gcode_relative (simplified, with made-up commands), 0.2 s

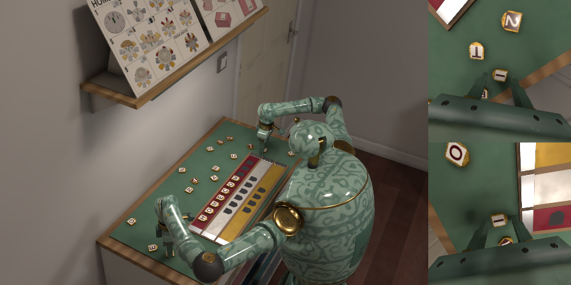R 498 -333 33, 0 0 -100, -18 98 0, 51. L 451 422 46, -1 0 -100, -70 71 1, 51. Base. Camera -316 1269 1407, 45 -65 -61, -81 -59 3

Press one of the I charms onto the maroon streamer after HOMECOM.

T1 G91 G1 X0.3 Y0.2 Z-7.0
